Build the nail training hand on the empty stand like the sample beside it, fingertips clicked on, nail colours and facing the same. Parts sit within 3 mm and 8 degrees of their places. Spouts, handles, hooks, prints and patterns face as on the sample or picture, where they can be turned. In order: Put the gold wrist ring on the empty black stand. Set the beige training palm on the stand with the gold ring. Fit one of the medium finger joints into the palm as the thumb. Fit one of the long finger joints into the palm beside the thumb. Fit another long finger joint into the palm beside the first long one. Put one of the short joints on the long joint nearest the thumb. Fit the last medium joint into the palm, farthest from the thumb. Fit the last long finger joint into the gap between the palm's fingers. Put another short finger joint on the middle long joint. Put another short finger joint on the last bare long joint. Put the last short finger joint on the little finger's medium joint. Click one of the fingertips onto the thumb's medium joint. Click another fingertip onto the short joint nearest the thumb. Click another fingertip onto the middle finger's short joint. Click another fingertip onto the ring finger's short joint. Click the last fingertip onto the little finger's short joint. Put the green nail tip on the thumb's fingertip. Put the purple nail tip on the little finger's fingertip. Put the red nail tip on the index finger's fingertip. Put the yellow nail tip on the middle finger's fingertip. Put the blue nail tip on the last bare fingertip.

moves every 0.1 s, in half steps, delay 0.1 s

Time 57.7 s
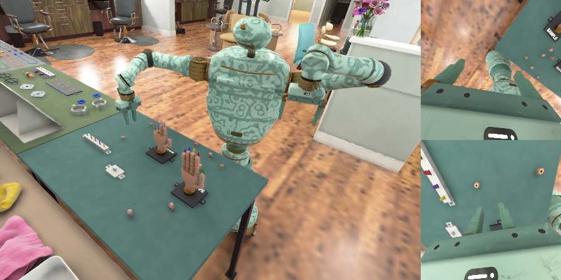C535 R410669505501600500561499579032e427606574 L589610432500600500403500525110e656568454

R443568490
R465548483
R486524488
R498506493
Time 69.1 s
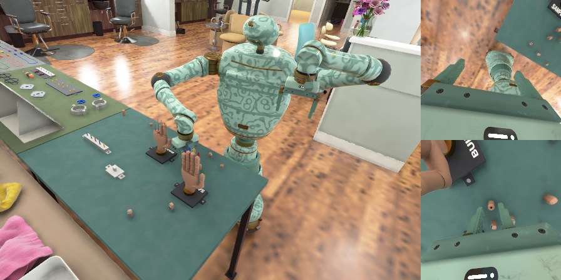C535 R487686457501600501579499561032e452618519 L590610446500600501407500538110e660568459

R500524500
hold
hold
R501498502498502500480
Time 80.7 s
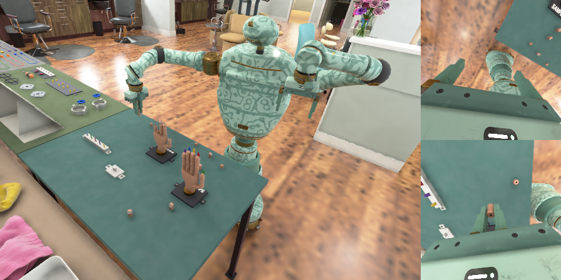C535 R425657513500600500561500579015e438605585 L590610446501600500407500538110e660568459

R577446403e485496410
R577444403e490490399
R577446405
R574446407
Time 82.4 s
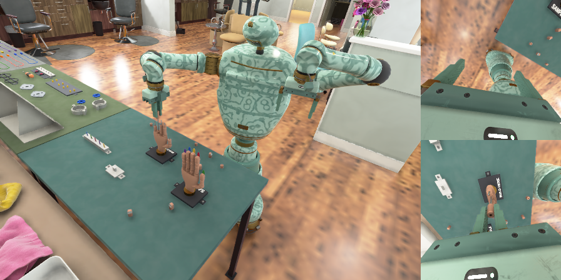C535 R454639477500600500560500580015e438599546 L590610446500600501407500538110e660568459

R500508500
hold
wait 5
R501498502
hold
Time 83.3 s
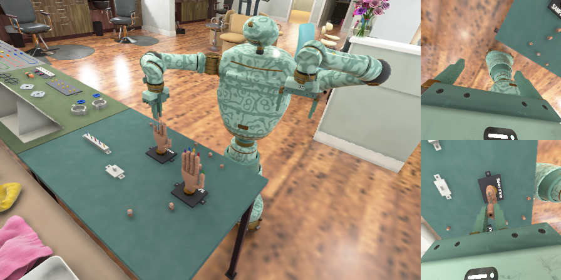C535 R454640477500600500560500580015e438600546 L590610446500600501407500538110e660568459

hold
hold
R500518500
R500536500
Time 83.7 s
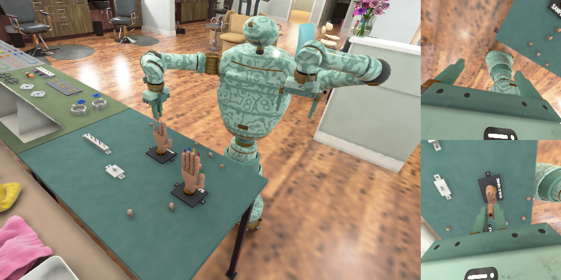C535 R454641477500600500560500580015e438600546 L590610446500600501407500538110e660568459

R500554502
R500560502
R500550502
R502532500
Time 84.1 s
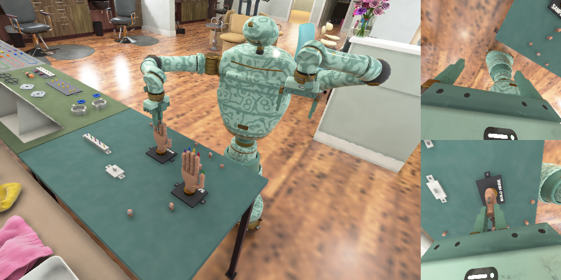C535 R454653477500600500560500580015e438606547 L590610446500600501407500538110e660568459

R502516500
hold
hold
R500498502500500500514
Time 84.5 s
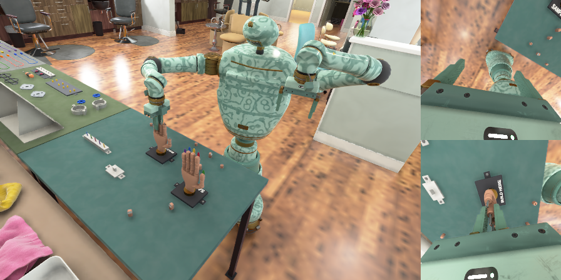C535 R454655477500600500560500580015e438607547 L590610446500600501407500538110e660568459

hold
R500500500
hold
R500496502
R490486508
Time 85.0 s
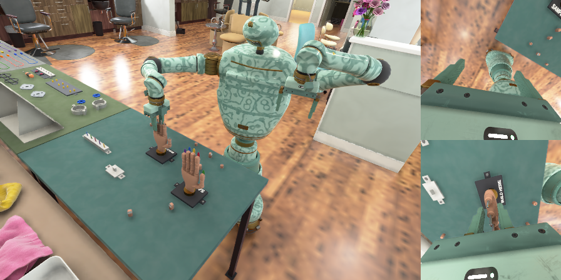C535 R454655477500600500560500580029e438607547 L590610446500600501407500538110e660568459

R477480519
R448488543
R425504570500500500503
R428524594
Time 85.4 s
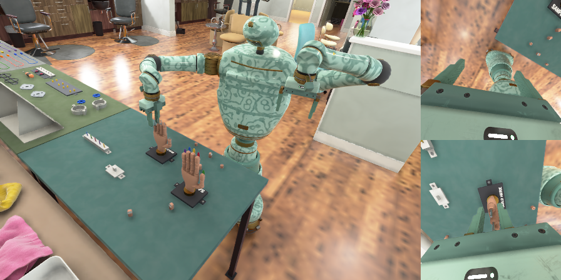C535 R444653486500600500560500580029e436606557 L590610446500600501407500538110e660568459

R447540607
R468552614
R480558615
R483562613
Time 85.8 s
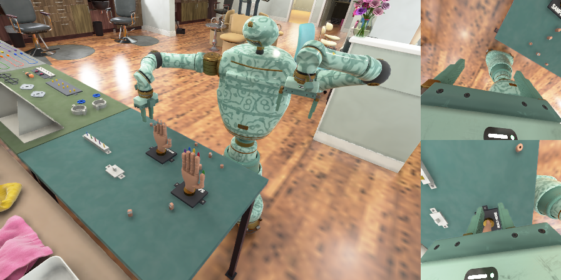C535 R436663509500600500560501580032e437607581 L590610446500600501407500538110e660568459

R483562613
R485560612
R487556606
R490542582
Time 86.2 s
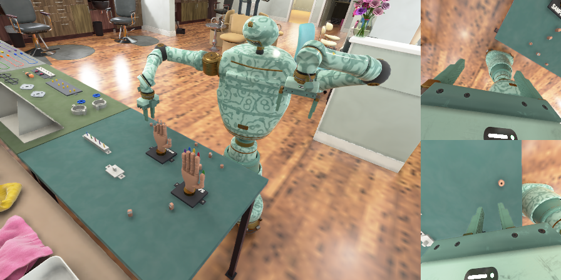C535 R432676532499600500560501580032e444602601 L590610446500600501407500538110e660568459

R493528556
R497514528
hold
hold
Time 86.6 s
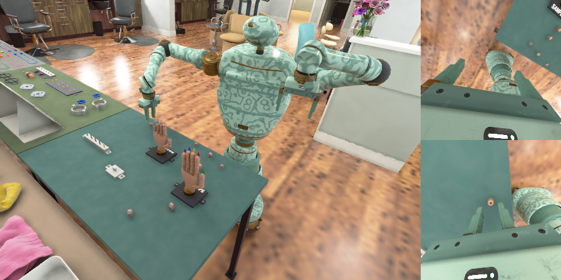C535 R431680540500600500560500580032e446600606 L590610446500600501407500538110e660568459

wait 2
R500508500
R500522500
R500536498
R500544498
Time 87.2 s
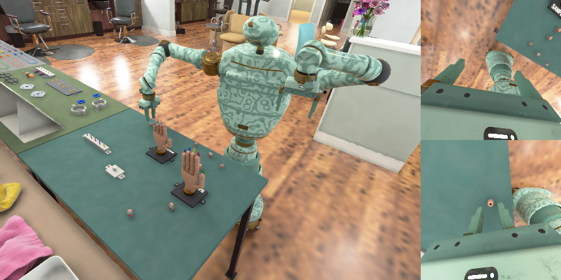C535 R431683539500600500561500580032e445600604 L590610446500600500407500538110e660568459

R500540500
R500528502
R500514500
hold
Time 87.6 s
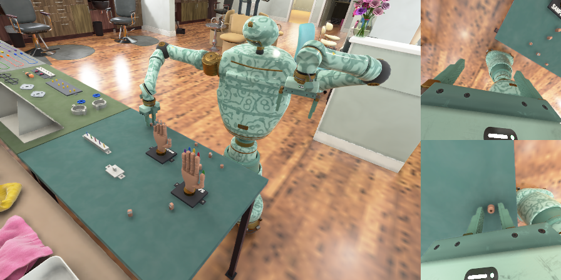C535 R431691539500600500560500580032e444602602 L590610446500600501407500538110e660568459

hold
R501498502500502500480
hold
hold
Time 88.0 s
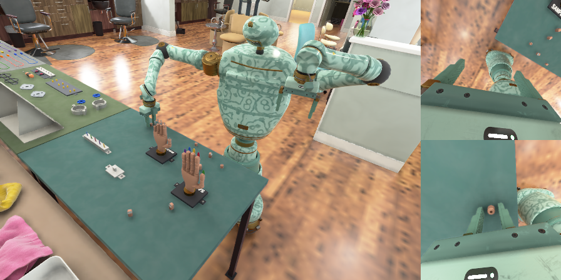C535 R431691539500600500561500579017e444602602 L590610446500600501407500538110e660568459

R500500500
hold
hold
R500478498
R503454495
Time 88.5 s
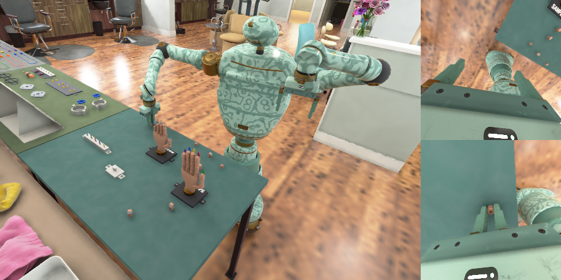C535 R431689539500600500561500579015e444601602 L590610446500600501407500538110e660568459

R511424474
R520406451
R530404427
R536410412
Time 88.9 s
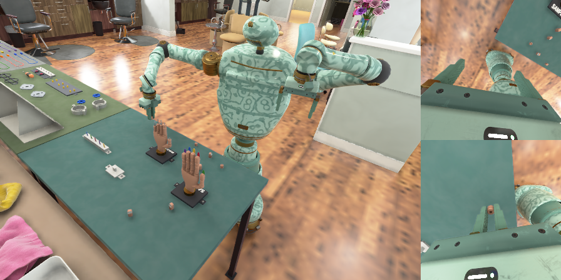C535 R435672530499600500561500579015e443601600 L590610446500600500407500538110e660568459

R540414405500498498500
R540416403
R542416403e472512396
R543418401
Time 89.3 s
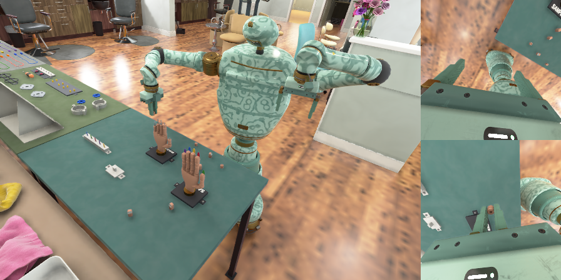C535 R443654510501600500561500580015e437606582 L590610446501600500407500538110e660568459

R542422397
R544436393
R547450390
R547466392
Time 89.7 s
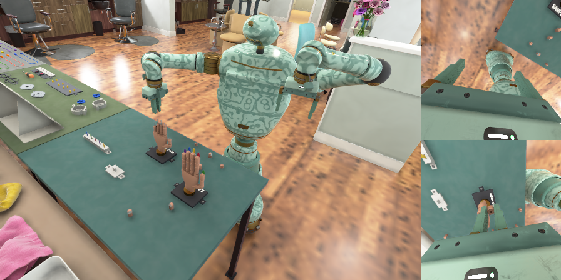C535 R452640488501600500560499580015e436603556 L590610446501600500407500538110e660568459

R537482414
R524494442
R513500472
hold
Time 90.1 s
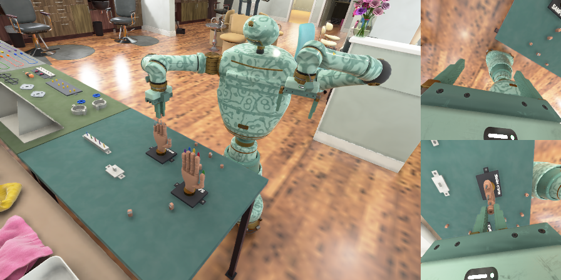C535 R458638474501600500560499580015e440602541 L590610446501600500407500538110e660568459

hold
hold
hold
R500504500
R500508502
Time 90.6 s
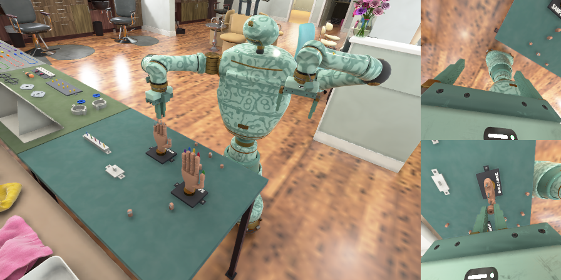C535 R458638474501600500560500580015e440602541 L590610446500600501407500538110e660568459

R500510502
R500510502
R500512500
R500512500500498502500
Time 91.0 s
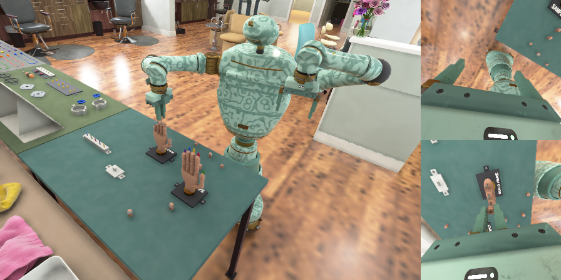C535 R458641474501600500560500580015e439603542 L590610446500600501407500538110e660568459

R502512500
R502510500500500500500
R500510502
R500510502
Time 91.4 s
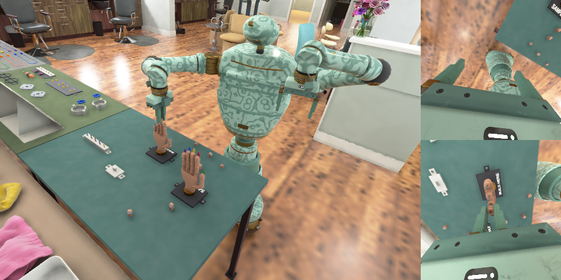C535 R458643474500600500560500580015e439605542 L590610446500600501407500538110e660568459

R500512502
R500512500
R500510500
R502508500
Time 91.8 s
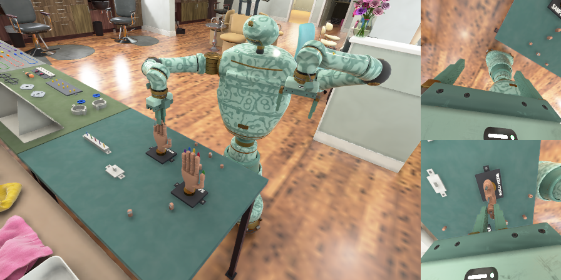C535 R458646474500600500560500580015e439606542 L590610446500600501407500538110e660568459

R501506502
hold
hold
hold
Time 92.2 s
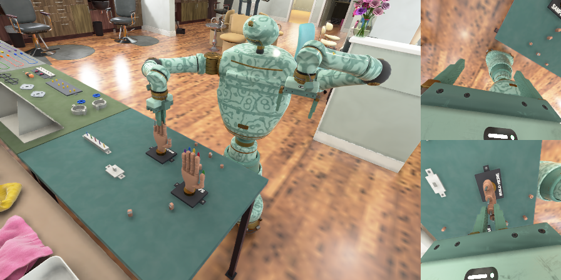C535 R458647474500600500560500580015e439607542 L590610446500600501407500538110e660568459

R500500500500500500514
hold
hold
hold
R502494500
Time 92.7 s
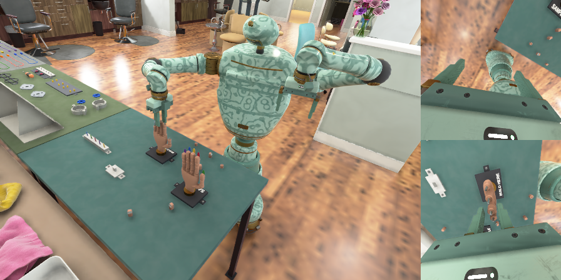C535 R458647474500600500560500580029e439607542 L590610446500600501407500538110e660568459

R501478502
R507458506
R529436517
R552434531500500500503
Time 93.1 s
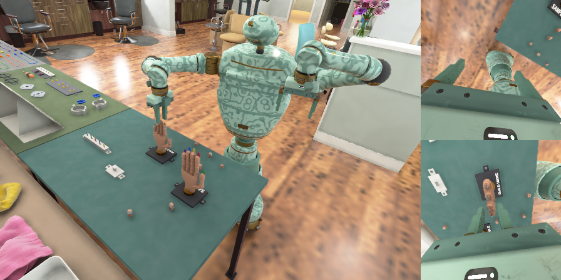C535 R461639475500600500560500580029e439602542 L590610446501600501407500538110e660568459

R570488542
R579552548
R577592546
R572604542500502498500
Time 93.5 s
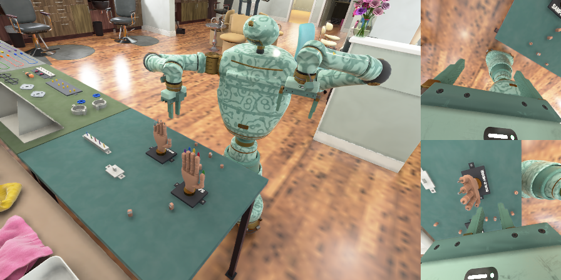C535 R476645484500600500560501580032e439603545 L590610446500600501407500538110e660568459

R570608542
R568606541
R569604539
R563598538
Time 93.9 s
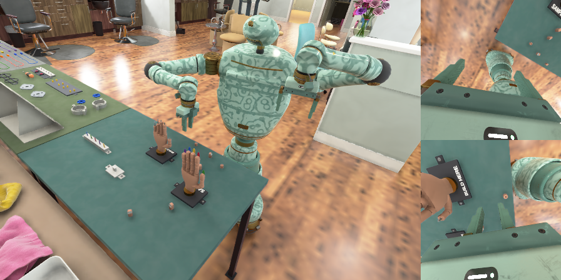C535 R490668492500600500561500579032e440615544 L590610446500600501407500538110e660568459

R550576531
R532548520
R516522510e506524499
R505508503
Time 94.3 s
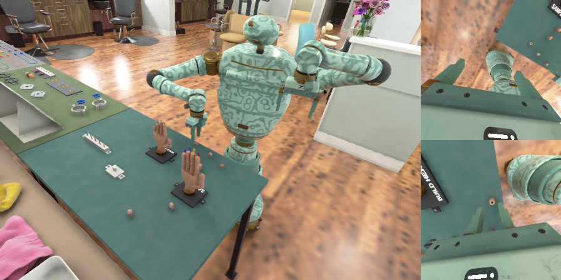C535 R498680497500600500561500579032e442623543 L590610446500600501407500538110e660568459

hold
hold
R500508500
R500522500
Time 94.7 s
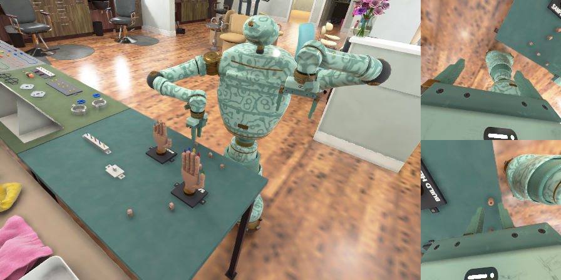C535 R498681497500600500561500579032e442624543 L590610446500600501407500538110e660568459

R500536500
R502544500
R501540502
R501528502
